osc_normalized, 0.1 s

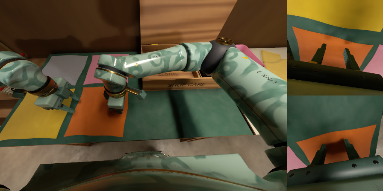R 385 90 806, -1 11 -99, -100 6 1, 50. L 399 300 806, -1 -9 -100, 100 -6 0, 50. Base. Head -3 60. Camera 206 -3 1197, 50 -2 -87, -5 -100 0

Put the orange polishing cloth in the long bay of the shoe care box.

[0.002, -0.001, -0.033, 0.000, 0.000, 0.000, 0.10, 0.001, -0.003, -0.034, 0.000, 0.000, 0.000, 0.10, 0.000, 0.000, 0.000, 0.000, 0.000]
